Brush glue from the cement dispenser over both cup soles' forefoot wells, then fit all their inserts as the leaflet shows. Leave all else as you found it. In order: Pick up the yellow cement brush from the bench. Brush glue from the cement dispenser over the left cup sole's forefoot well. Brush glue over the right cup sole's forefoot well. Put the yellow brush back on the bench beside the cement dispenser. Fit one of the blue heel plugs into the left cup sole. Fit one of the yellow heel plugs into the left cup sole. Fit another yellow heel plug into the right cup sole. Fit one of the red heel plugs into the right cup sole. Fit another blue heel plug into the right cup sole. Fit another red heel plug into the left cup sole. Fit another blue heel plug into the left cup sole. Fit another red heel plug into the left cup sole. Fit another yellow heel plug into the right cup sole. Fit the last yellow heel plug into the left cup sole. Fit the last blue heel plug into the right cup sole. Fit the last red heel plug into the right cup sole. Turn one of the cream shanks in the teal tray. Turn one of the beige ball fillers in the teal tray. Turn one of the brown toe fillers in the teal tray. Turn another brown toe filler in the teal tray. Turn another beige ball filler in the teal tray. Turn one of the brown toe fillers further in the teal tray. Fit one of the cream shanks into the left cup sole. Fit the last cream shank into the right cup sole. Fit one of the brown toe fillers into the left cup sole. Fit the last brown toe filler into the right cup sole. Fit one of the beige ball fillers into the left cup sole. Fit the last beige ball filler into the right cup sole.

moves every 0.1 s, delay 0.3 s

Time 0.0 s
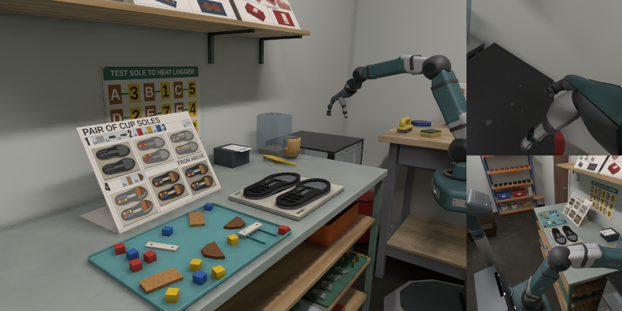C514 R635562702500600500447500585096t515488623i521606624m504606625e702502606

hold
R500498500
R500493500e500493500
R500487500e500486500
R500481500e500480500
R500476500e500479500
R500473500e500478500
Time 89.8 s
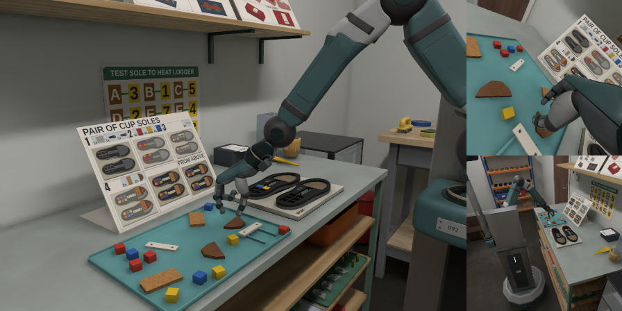C514 R498588451498600495406500535013t515527624i516568624m506544573e582468432

R472501433496492501500i499503501
R472501434495493501500
R472501435495494501500
R474501440496494501500
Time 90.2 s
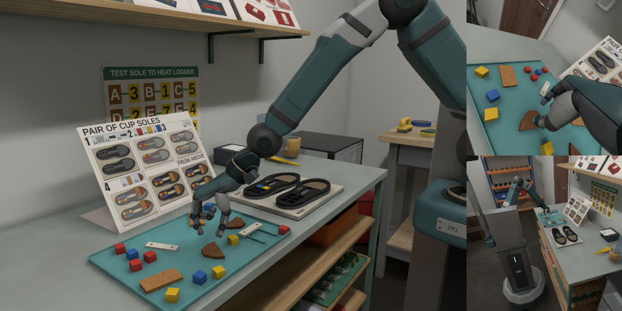C514 R486589425497599488403500524016t515525624i515569625m506544574e576471423

R478502447496495501500
R486507464497497501500
R493511481
R497508493
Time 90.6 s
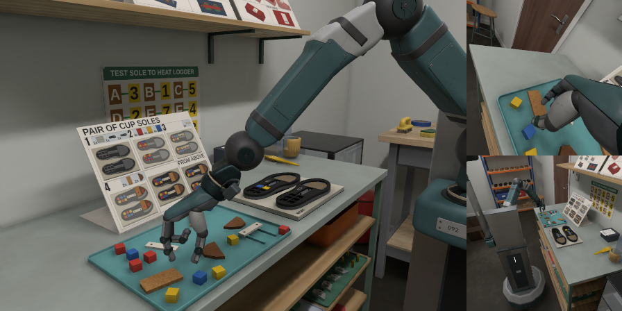C514 R474589397498598482401501515017t515524625i515570626m506544574e568478412

hold
hold
hold
hold
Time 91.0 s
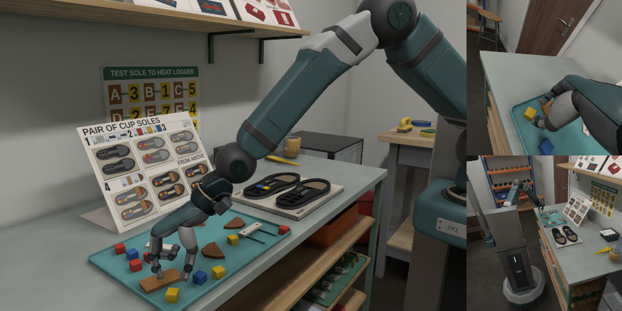C514 R472592393498598481401501514017t515524625i515570626m506544574e566480410

hold
hold
R501505495500499500500
R502511491500498500500
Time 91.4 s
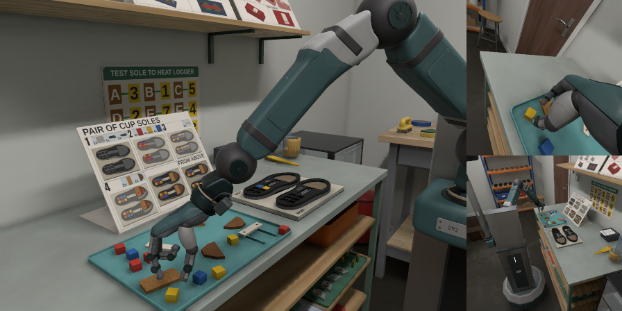C514 R472592393498598480401500514017t515524625i515570626m506544574e566480410

R501516492
R500517497t500506500i500494500
R500511500
Rt500506500i500494500
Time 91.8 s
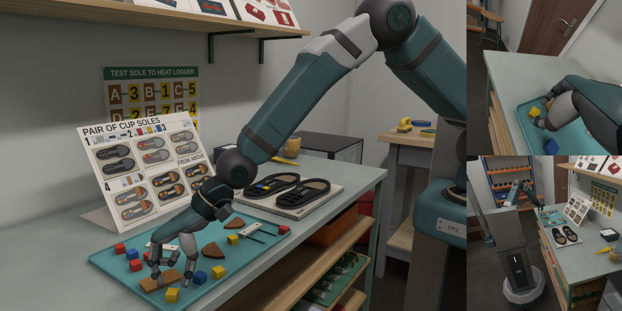C514 R473595390498598481401500512017t515524625i515570626m506544574e565481409

Rt500503499i500497499
Rt501507498i501493498m500500498
Rt501511497i502489497m500500497
R500500499501499500500t501511497i502489497m500500497
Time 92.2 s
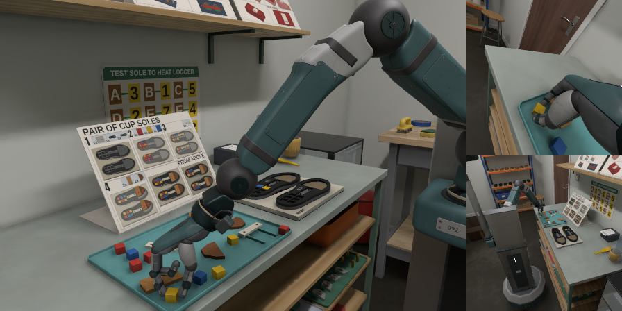C514 R473599390498598480401500512009t515530625i515564626m506544574e563484409

R500500499503496500500t501511497m500500497
R499500499506492500500m500500497
R499500498510486500500m500500497
R500501497513482500500m500500497
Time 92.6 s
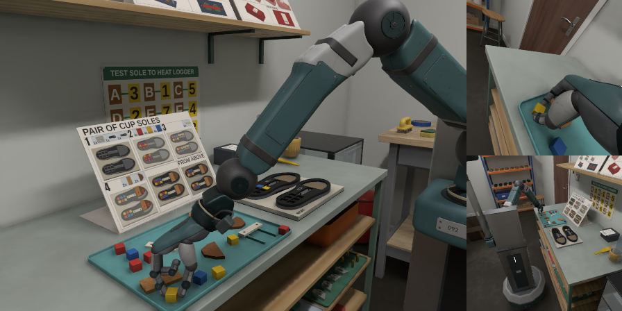C514 R473599390498598481401500511007t515531624i516562625m506544571e563484409

R500500497514480501500
R501500497514480502500m500500497
R501501498511483502500
R501501498508488502500t501508498i501492498
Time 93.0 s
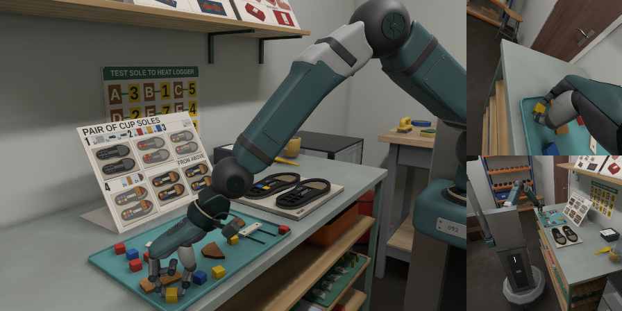C514 R473599390500600497401500489007t515531624i516562625m507544568e562485408

R501501499504494501500t500503499i500497499m500500501
Rt500499500i500501500
Rt500497500i500503500
R500501500t500496500i501504500m500500501
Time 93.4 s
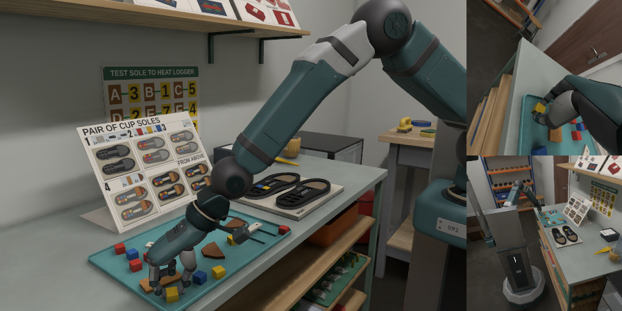C514 R473599389496599511405500468007t516531624i516563625m507544565e563485407

Ri500503500
Rt500497500m500500502
Ri499501500m500500504
Rt500498500m500500502
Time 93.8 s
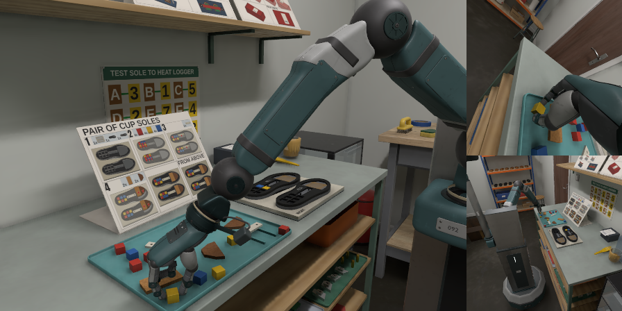C514 R473599389496599511405500468012t515528624i516566625m507544567e563485407

R500499501i500501500m500500502
Rt500504500i500496500m500500504
R500499501
hold
